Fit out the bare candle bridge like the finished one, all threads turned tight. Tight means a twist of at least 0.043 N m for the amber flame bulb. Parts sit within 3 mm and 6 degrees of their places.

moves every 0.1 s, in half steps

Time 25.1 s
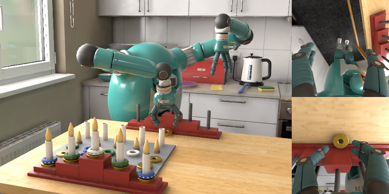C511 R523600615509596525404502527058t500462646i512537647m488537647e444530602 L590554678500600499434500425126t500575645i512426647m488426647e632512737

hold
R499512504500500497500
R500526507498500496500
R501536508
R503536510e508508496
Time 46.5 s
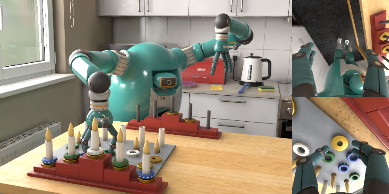C511 R463604535499600500409499458057t500462645i512536646m488537646e436535604 L590553678500600499434500425126t500575645i512426647m488426647e632512737

hold
R500500500
R500502500
R503510500
R503520500
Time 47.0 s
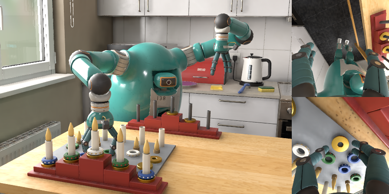C511 R464605535499600500409499459057t500462645i512536646m488537646e436536604 L590553678500600499434500425126t500575645i512426647m488426647e632512737

R500526500
R500526500e505504496
R501520498
R501512498i500501501m500500501
R500512500
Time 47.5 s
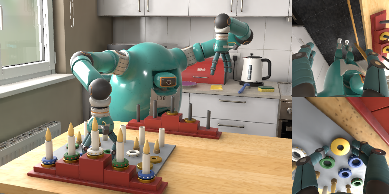C511 R464609535499600499409499459057t500462645i512536646m488537646e437537603 L590553678500600499434500425126t500575645i512426647m488426647e632512737

hold
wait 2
Rt500504501i500497501m500496501
Rt500512500i500488500m500488500
hold
Rt500512500i500488500m500488500
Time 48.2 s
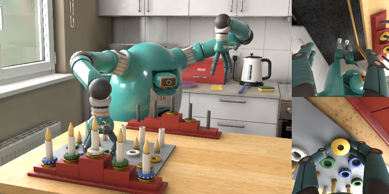C511 R464609535499600499409499459045t500468646i512530647m488530647e437537603 L590554678500600499434500425126t500575645i512426647m488426647e632512737

R500514500t500502499i500499500m500501500
Rt500505498i500497499m500499499
Rt500506498
R500512500t500508499i500495500m500497500
R500510500m500496500
R500508500t500507499
hold
R500506500
R500504500
R500502500
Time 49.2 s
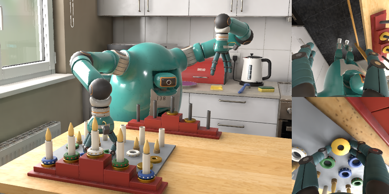C511 R464609535499600499409499459044t500469645i512530647m488530646e437537603 L590553678500600499434500425126t500575645i512426647m488426647e632512737

R500498500
R500494500
R500488500
R500478500
R504468505501498498500t500506499i500495499m500496499
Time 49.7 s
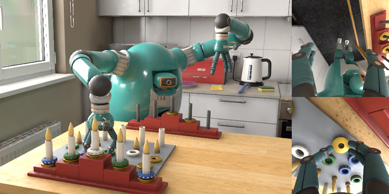C511 R464605535499600500409499459036t500474644i512526646m488527646e437536604 L590553678501600499434500425126t500575645i512426647m488426647e632512737

R516456515501496498500t500504499i500495499m500496499
R529448524501494498500t500501501i500497500m500498500
R524464518i500499500m500500501
R508488506502498501500t500498501
Rt500500501i500499500m500500501
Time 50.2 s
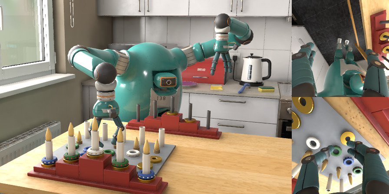C511 R469596539500600501410500456033t500475645i512524646m488526647e435531605 L590553678500600499434500425126t500575645i512426647m488426647e632512737

Rt500504499i500497499m500497499
R497500498500502500500t500493500i500507500m500505500
R489502492499506502500t500486500i500514501m500512500
R481508486499510502500i500514501
R478520483499510502500m500508500
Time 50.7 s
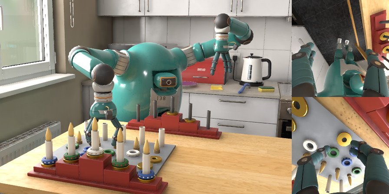C511 R466597536499600500408499460054t500464645i512535647m488535647e436532605 L590553678500600499434500425126t500575645i512426647m488426647e632512737

R479528484499510502500
R489528492
R497524498
hold
R500504500
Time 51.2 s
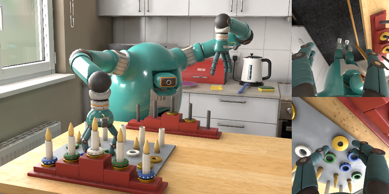C511 R464603535499600500407499463057t500462645i512537647m488537646e437535604 L590553678500600499434500425126t500575645i512426647m488426647e632512737

hold
hold
R499514502
R499526502
R500530500
R501528498
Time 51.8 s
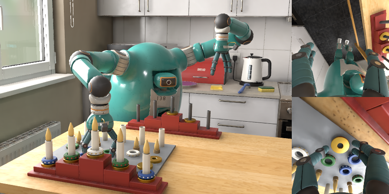C511 R463607535499600500407499463057t500462645i512537647m488537646e437537603 L590553678500600499434500425126t500575645i512426647m488426647e632512737

R500522500
R500514500
R500516500
hold
hold
hold
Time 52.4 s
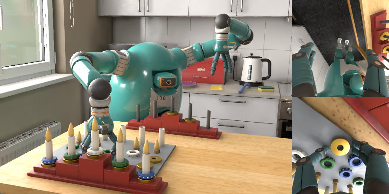C511 R463609535499600499407498464057t500462645i512537646m488537646e437537603 L590554678500600499434500425126t500575645i512426647m488426647e632512737

Rt500504501i500496501m500496501
Rt500512501i500488501m500488501
hold
Rt500512500i500488500m500488500
Rt500504499i500498499m500498499
Rt500507498i500496499m500497499
Rm500496499
R497516500t500508498i500495499m500495499
R497514500
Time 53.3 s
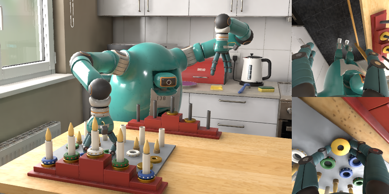C511 R464609535499600499407499464045t500468645i512530646m488530646e437537603 L590554678500600499434500425126t500575645i512426647m488426647e632512737

R497512500t500507499
R497510500
R499508502
R499506502
R497504500
R497502500
R499496502
R500490500
R500478500
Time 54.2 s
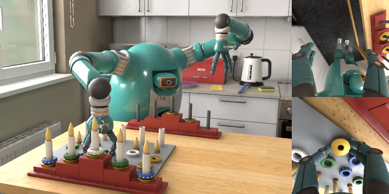C511 R463608535499600500407499463045t500468646i512530646m488530646e437537603 L590553678500600499434500425126t500575645i512426647m488426647e632512737

R505468504501500498500
R518454513501496498500
R534444525501492498500
R553442542501488498500
R570448557502486501500
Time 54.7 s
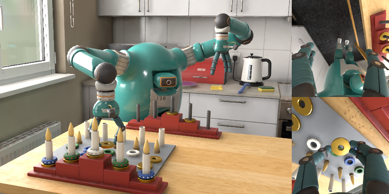C511 R471595541500600500409500458045t500469646i512530646m488530646e434531605 L590553678501600499434500425126t500575645i512426647m488426647e632512737

R581458566502484501500
R588466569501482498500e506476502
R591474571501480498500
R592478574502480501500
R592482574502480501500
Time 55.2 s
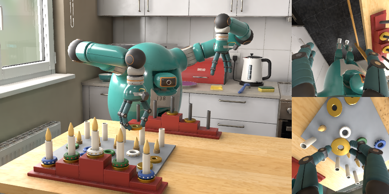C511 R492586558500600500417500445045t500469646i512530646m488530646e436525606 L590553678500600499434500425126t500575645i512426647m488426647e632512737

R593486573501480498500
R593488573501480498500
R592490574502480501500
R593492575502480501500e562492487
R595494574501480498500e568490489
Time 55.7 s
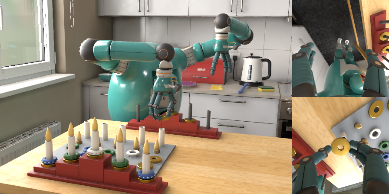C511 R520582581499600500430500428044t500469646i512530646m488530646e449524602 L590553678501600499434500425126t500575645i512426647m488426647e632512737

R593494573501480498500
R592498574500480500500
R593498575500480500500
R595498574501480498500
R593498573501480498500
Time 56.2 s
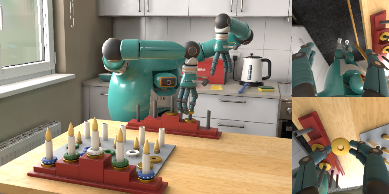C511 R547581601499600500445500416044t500469646i512530646m488530646e472524601 L590553678501600499434500425126t500575645i512426647m488426647e632512737

R590498573501480498500e592496517
R582500567500482500500e587494521
R571504556500484500500
R548512539501490498500
R529508522501494498500
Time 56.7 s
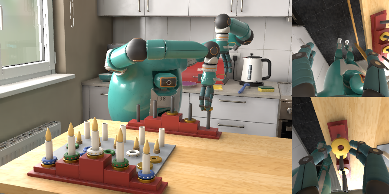C511 R567582618499600500459500409044t500469646i512530646m488530646e493524606 L590554678500600499434500425126t500575645i512426647m488426647e632512737

R511506508
hold
R500500500
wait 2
R500502497
R499502494
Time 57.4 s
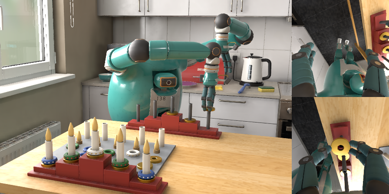C511 R569583619499600501460501408044t500469646i512530646m488530646e495524606 L590553678500600499434500425126t500575645i512426647m488426647e632512737

R501504496
R501508498
R500514500
R500522500
R500534500
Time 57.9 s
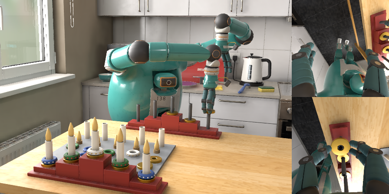C511 R569586618500600501460501408044t500469646i512530646m488530646e495526606 L590553678500600499434500425126t500575645i512426647m488426647e632512737

R500548500
R500558500
R500560500
R500548500
R500532500
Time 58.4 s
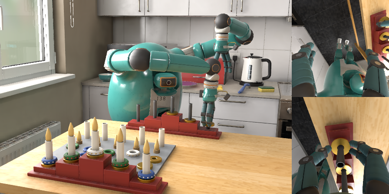C511 R569600618499600501460500408044t500469646i512530646m488530646e496534605 L590554678500600499434500425126t500575645i512426647m488426647e632512737

R500518500
R500510500
R500504500
hold
hold
R500498500t500503500i500497500m500498500
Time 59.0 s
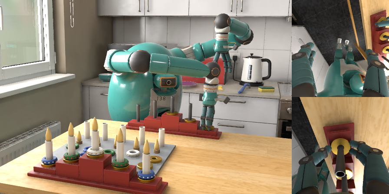C511 R569603618499600501460501408044t500469646i512530646m488530646e496535605 L590553678500600499434500425126t500575645i512426647m488426647e632512737

R500492500t500501500i500499500m500499500
R500478500498500499500t500499500i500502500m500502500
R498460499t500497500i500503500m500503500
R494434498t500495500i500505500m500504500
R484414495t500494500i500505500m500505500
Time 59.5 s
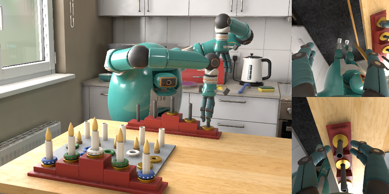C511 R568591618500600500460500408052t500465646i512534646m488533647e494530605 L590553678500600499434500425126t500575645i512426647m488426647e632512737

R466408489498500499500e463446500
R444416481m500503500e444450495
R423434472e423464489
R405460466e406480485
R395480463
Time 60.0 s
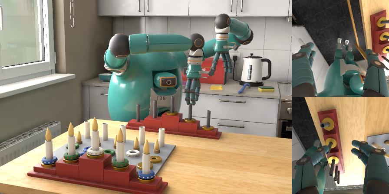C511 R548574611501600499460500409057t500462646i512536646m488536646e476519603 L590554678500600500434500425126t500575645i512426647m488426647e632512737

R390494463
R389498461
R389504461
R390506463
R390508463e397496530
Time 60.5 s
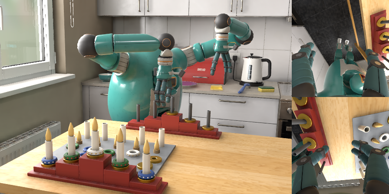C511 R517574600501600500460500408058t500462646i512536646m488536646e445520604 L590554678500600499434500425126t500575645i512426647m488426647e632512737

R390510463
R390514463
R390522463
R395526463
R411536468
